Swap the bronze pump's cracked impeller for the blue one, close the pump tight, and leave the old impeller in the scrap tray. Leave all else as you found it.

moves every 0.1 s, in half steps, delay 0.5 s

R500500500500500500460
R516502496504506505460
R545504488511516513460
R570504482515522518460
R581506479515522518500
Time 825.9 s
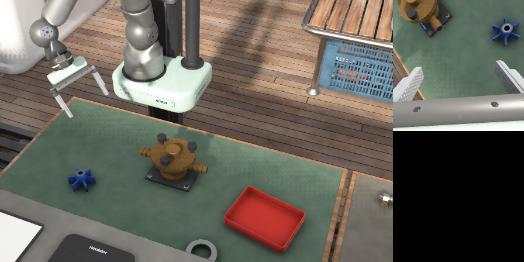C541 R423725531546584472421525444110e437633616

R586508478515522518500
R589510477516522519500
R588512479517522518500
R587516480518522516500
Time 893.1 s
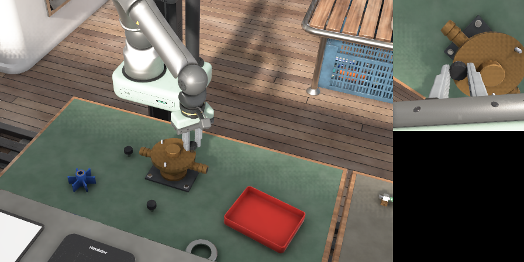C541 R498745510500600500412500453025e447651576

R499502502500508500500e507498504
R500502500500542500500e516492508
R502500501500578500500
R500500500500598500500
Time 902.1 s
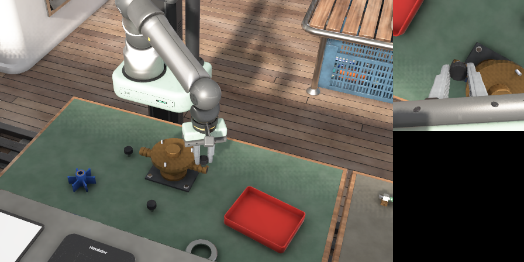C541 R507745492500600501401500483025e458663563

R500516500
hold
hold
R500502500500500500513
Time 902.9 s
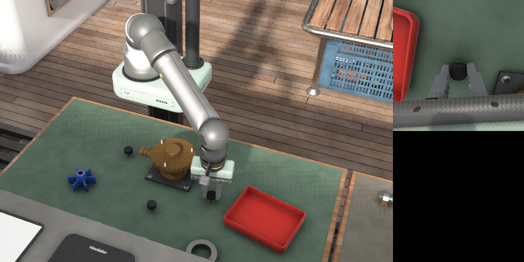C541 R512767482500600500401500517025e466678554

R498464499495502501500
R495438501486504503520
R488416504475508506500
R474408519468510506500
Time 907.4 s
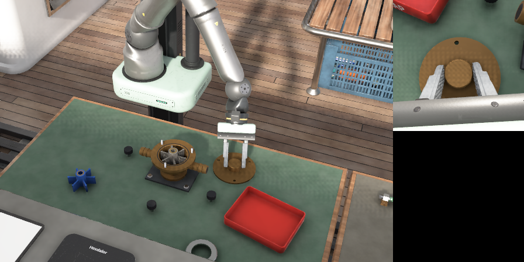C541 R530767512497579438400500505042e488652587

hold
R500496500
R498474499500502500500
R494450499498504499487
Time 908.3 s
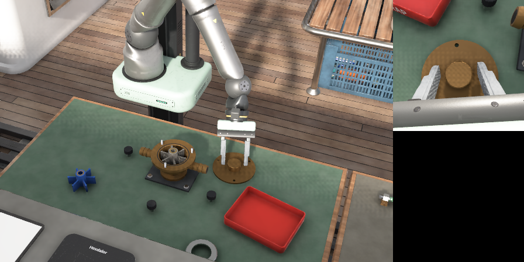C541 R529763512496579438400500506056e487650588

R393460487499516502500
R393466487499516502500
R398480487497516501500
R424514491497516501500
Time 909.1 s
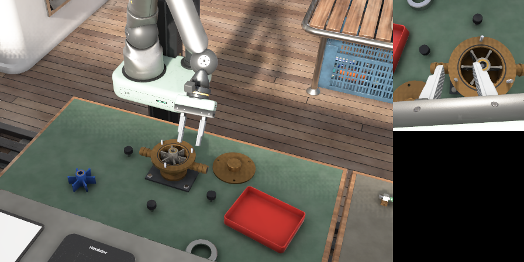C541 R493740507482576438404500528043e468637602

hold
hold
hold
R500500500500502500460
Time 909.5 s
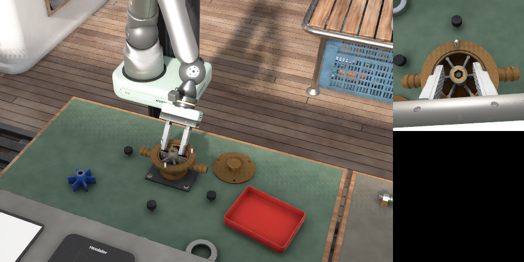C541 R483748506476575439407500536043e468638599

R500500500500502500460
R501500498500500500460
R500500500
R500486500
R500462500
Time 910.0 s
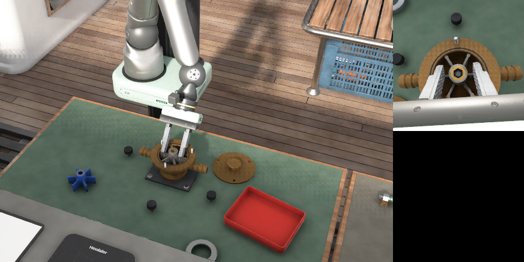C541 R483749506476575439407500536043e469639597

R501426498500498500500
R508394495498496499500
R527388486496494500500
R556424469497492501500
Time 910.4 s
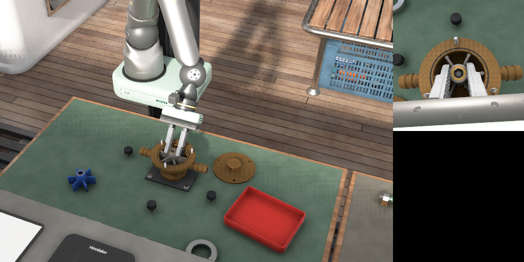C541 R484749506476576439407500536024e469639597

R573480449500492500500
R581526437500492500500
R584542439500490500500
R586544440500490500500
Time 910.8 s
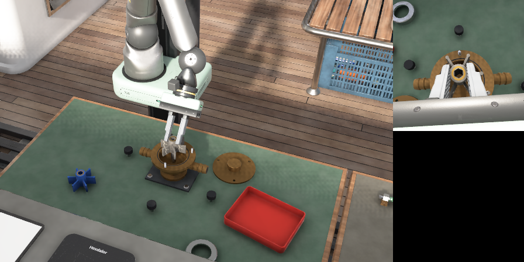C541 R485733505478576439406500534023e464636604

R585538442498492499500
R586540440498492499500
R585538442498490499500
R585538442500490500500
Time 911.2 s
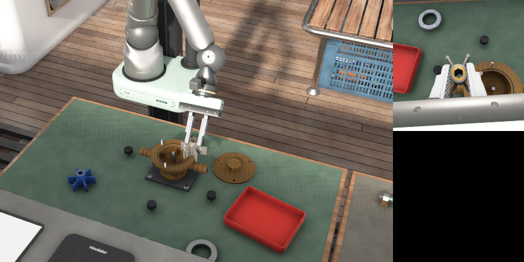C541 R501731494481576438404500529023e468639597

R583538441500490500500
R583540441498490499500
R578536445498490499500
R570532451498490499500
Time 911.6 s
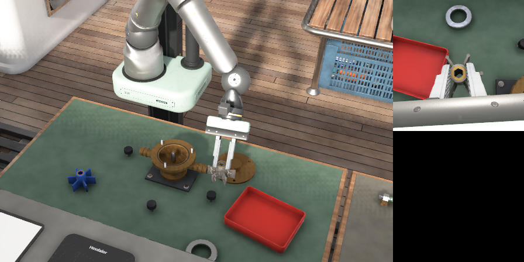C541 R520739480485576436403500522023e478650582

R549522466
R523510486
R504502498
R500500500500498500500
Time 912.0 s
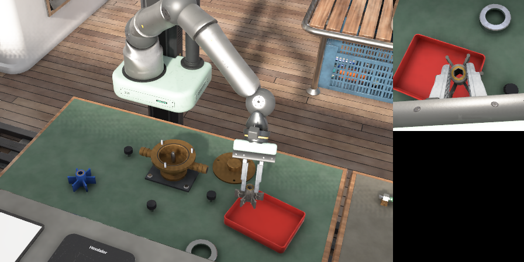C541 R538747467490576436401500515023e488666569

hold
hold
R500516500
R500534500
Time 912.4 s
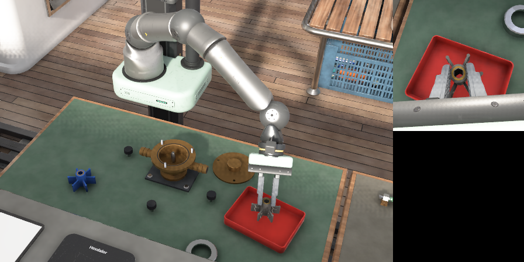C541 R547751462492576435401500512023e494678564

R500542500
R499536502
R499526502
R500514500
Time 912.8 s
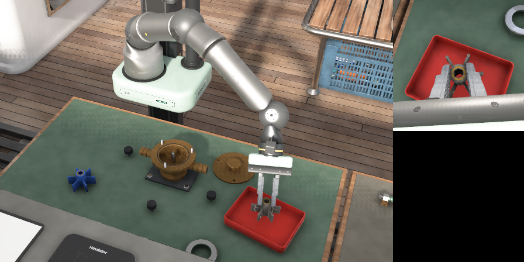C541 R547751461493576435401500511023e494678563

hold
hold
R500504500500500500521
hold
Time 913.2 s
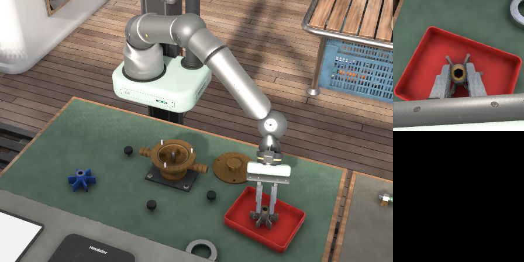C541 R547760462493576435401500511023e495681562

hold
hold
R498486499
R495464501500504500500
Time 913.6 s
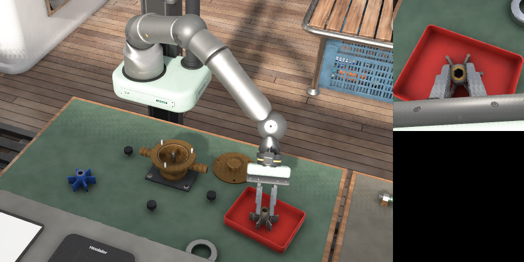C541 R547761462493575435401500511023e495682562

R470458507500508500500
R429474517502514501500
R398490525503518499500
R392496528501520498500
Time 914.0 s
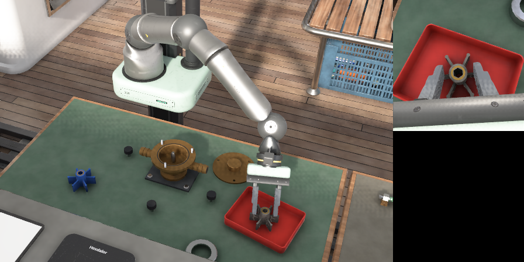C541 R547761462493575435401500511044e496682562

R389498528502520501500
R389500528502520501500
R389500528503520499500
R391498529503520499500
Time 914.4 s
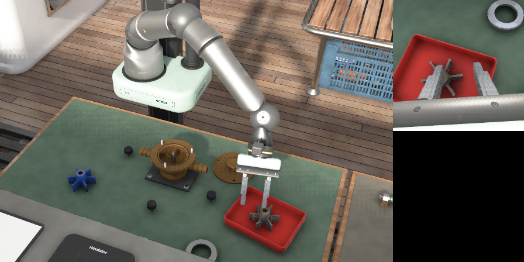C541 R536754464487576436402500519044e492675565

R391498529502520501500
R392500528502520501500
R392500528500520500500
R389498528500520500500
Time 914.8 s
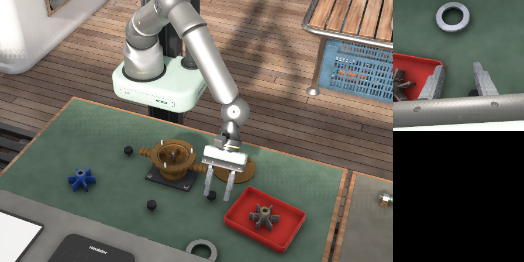C541 R511754470478576439406500534044e483663570

R392498528503520499500
R391500529503520499500
R391500529501520498500e475482518
R393498529500520500500
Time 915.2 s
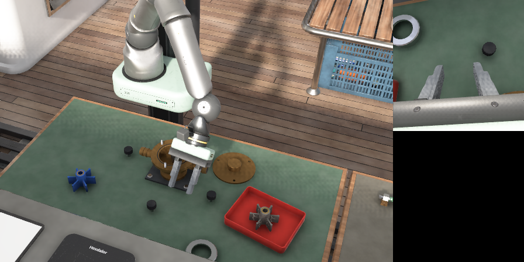C541 R487753477469577444412500548044e475655575

R391498529502520501500
R391498529503520499500
R391498529501520498500
R392500531500520500500
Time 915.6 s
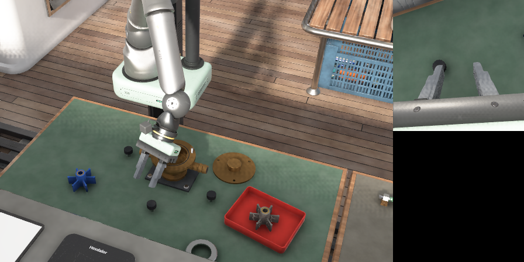C541 R462753483462578449420500560044e468650579

R402504527502520501500
R419514521503520499500
R447514514500514500500
R477506507500506500500
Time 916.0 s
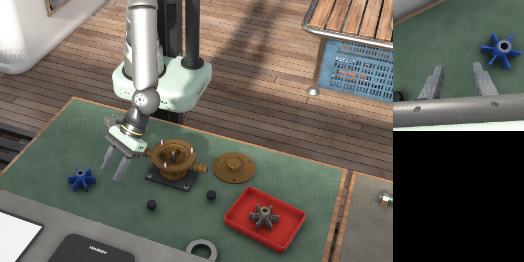C541 R438753490455578457431500572044e461647582

R496502502
hold
hold
R501520498
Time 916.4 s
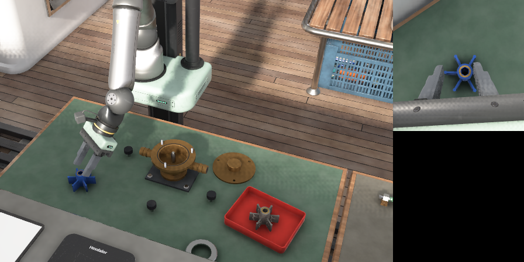C541 R418755495450579464442500581044e455646582

R501538498
R500534500
R500516500
hold
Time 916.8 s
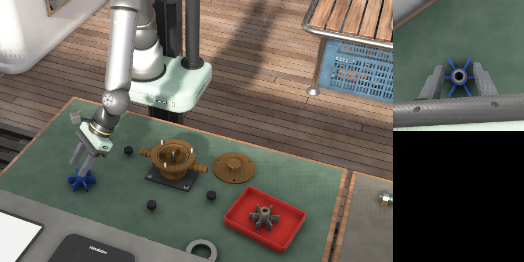C541 R416755496449579465443500582044e454647581

hold
R500498500500500500460
R500500500500500500460
R500500500500500500467
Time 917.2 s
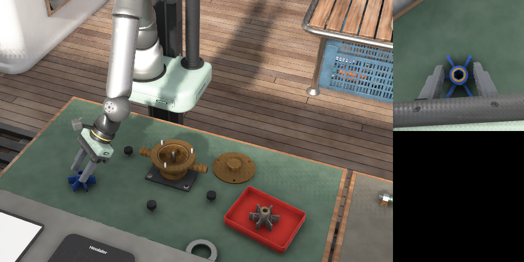C541 R416761495449579465443500582044e456649578

hold
hold
hold
hold
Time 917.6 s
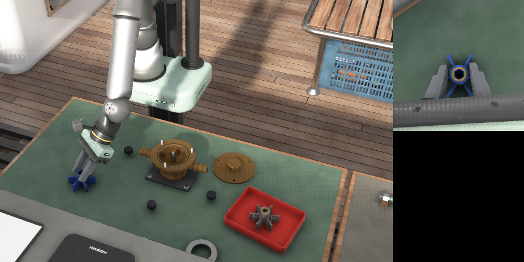C541 R416762495449579465443500582024e456650577

hold
R503474499500494500500
R507446500498488499500
R521422504498482499500
R541414506500478500500
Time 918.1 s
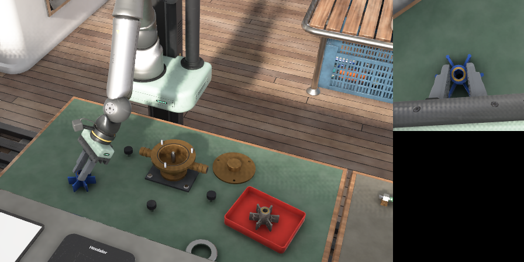C541 R416762495449579465443499582024e456650577

R565422509500476500500
R584442512502476501500
R598462515502476501500
R606476515500476500500
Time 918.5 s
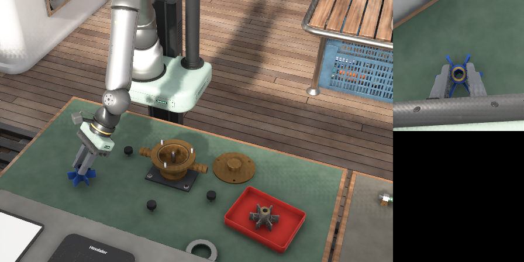C541 R418754495452579461438500578023e455646581

R607486516500476500500
R609492517500476500500
R609494517500478500500
R609494517501476498500
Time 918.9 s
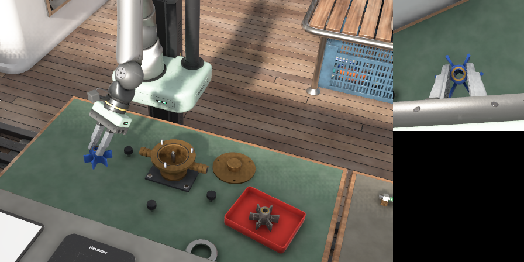C541 R434738498459579453425500566024e454638596

R609494517501476498500
R600496516500476500500
R573512511500480500500
R541524506498484499500
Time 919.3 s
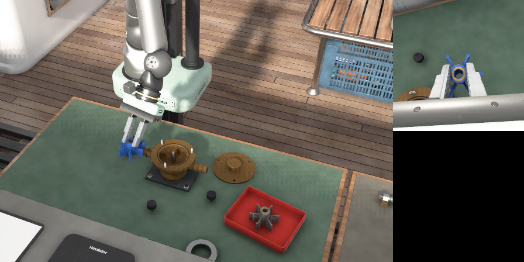C541 R458735502468578447414499551023e458635603

R515520502
R503506502
R500500500
hold
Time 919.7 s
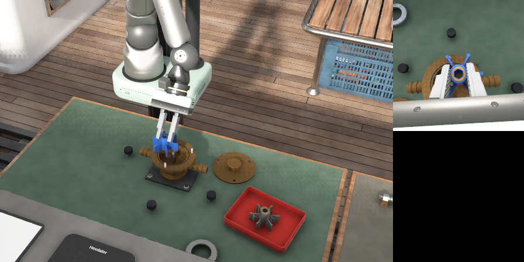C541 R481735505478579442406499534023e461635605

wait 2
R498502499500508500500
R497504501500514500500
R499508502500510500500
R500510500
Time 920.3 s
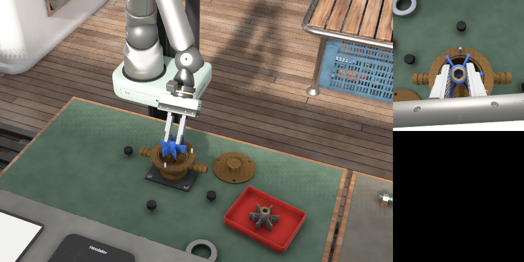C541 R484738506482578441404500530023e463636604

R500514500
R500516500
R502520501
R500526500
